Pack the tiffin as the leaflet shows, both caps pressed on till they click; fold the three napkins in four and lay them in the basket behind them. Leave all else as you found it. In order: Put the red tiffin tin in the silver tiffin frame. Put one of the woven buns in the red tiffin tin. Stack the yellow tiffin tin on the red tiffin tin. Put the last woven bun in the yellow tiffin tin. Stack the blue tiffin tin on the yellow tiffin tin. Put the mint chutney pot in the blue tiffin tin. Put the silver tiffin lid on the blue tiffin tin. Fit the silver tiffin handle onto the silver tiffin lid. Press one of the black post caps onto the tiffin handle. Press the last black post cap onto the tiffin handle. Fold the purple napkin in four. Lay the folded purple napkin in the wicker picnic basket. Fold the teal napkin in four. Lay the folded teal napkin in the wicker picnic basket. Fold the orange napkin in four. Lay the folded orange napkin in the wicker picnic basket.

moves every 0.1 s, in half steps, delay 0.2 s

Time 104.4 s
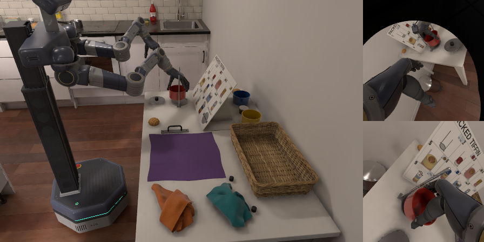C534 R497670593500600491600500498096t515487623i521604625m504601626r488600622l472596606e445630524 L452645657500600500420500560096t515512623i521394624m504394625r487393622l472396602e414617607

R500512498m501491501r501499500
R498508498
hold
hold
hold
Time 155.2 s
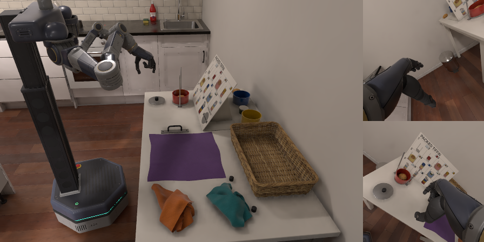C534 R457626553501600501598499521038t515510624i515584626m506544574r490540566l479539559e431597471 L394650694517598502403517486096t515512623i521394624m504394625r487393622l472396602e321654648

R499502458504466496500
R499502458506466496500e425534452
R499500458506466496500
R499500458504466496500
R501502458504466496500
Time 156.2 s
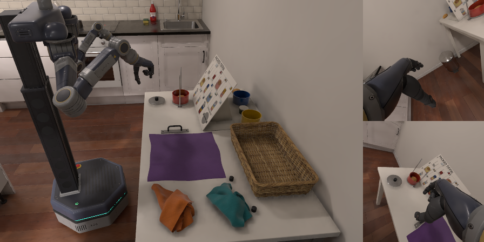C534 R457627532504599510567489574038t515510624i515584626m506544574r490540566l479539559e397615452 L394650694517598502403517486096t515512623i521394624m504394625r487393622l472396602e321654648

R501502458504466496500
R499502458504464496500
R499502458504464496500
R499500458504466496500
R499500462504470496500
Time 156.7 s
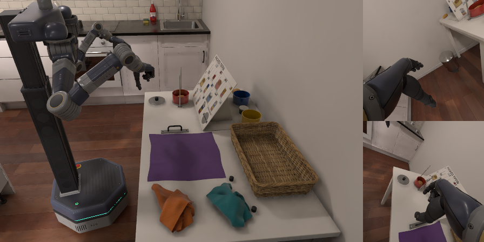C534 R458628520504599516539484591038t515510624i515584626m506544574r490540566l479539559e392619452 L394650694517598502403517486096t515512623i521394624m504394625r487393622l472396602e321654648

R499502468504474496500
R499502478502482498500
R500500488500488500500
R498498494
hold
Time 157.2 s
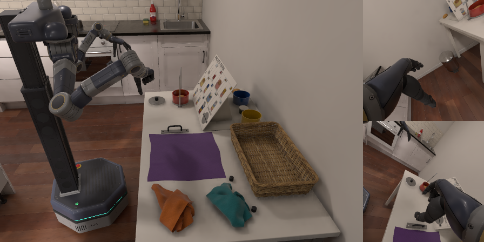C534 R458628511503598521514479597038t515510624i515584626m506544574r490540566l479539559e393620452 L394650694517598502403517486096t515512623i521394624m504394625r487393622l472396602e321654648

hold
hold
B500503497
B501511487
B502524473
B503536460
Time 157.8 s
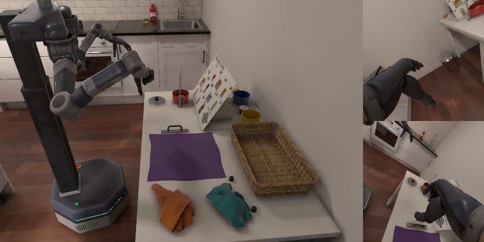C534 R458628510502598521512479597038t515510624i515584626m506544574r490540566l479539559e394620453 L394650694517598503402517486096t515512623i521394624m504394625r487393622l472396602e321654649

B504546449
B506554440
B507559434
B507562430
B507562430
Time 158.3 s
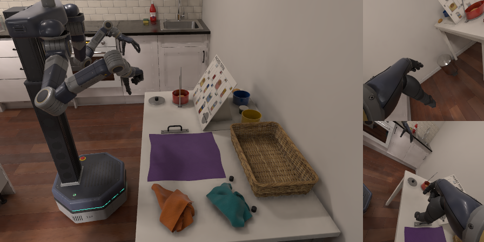C534 R444628512505598520527479594038t515510624i515584626m506544574r490540566l479539559e372620465 L411650703517598500402518502096t515512623i521394624m504394625r487393622l472396602e331654670

B507559433
B507554439
B506547447
B504538457
B502527470
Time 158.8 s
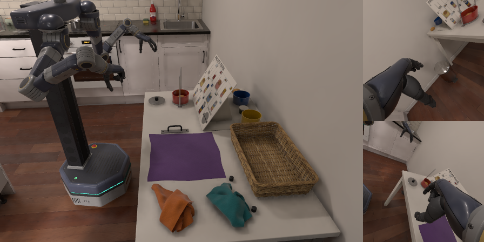C534 R424628519510598518550479584038t515510624i515584626m506544574r490540566l479539559e342620492 L440650713517598495405517527096t515512623i521394624m504394625r487393622l472396602e355654700

B501514484
hold
hold
hold
hold
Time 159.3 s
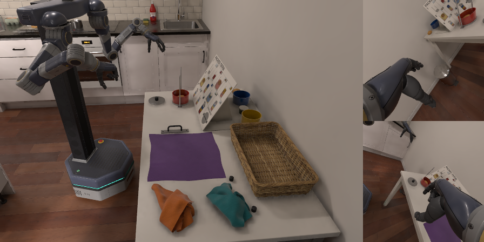C534 R417628523512598517558479579038t515510624i515584626m506544574r490540566l479539559e333620504 L453651714516598493408517536096t515512623i521394624m504394625r487393622l472396602e366654710

hold
hold
B500504495
B501511487
B502520478
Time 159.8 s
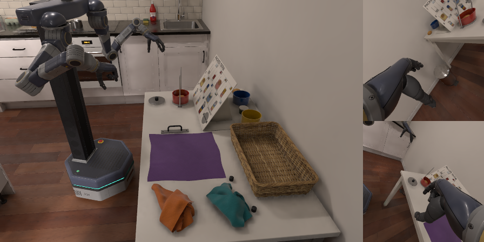C534 R417628523512598517558479579038t515510624i515584626m506544574r490540566l479539559e333620504 L452650713516598494408517536096t515512623i521394624m504394625r487393622l472396602e366654710

B502528470
B503535461
B504542453
B505549446
B505554440
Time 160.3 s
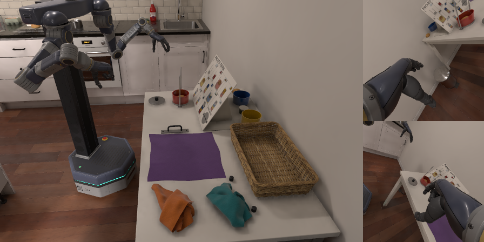C534 R410628527513598516565479573038t515510624i515584626m506544574r490540566l479539559e325620516 L463650713516598492412517544096t515512623i521394624m504394625r487393622l472396602e377654718

B506559434
B507563429
B508566426
B509568424
B509569423
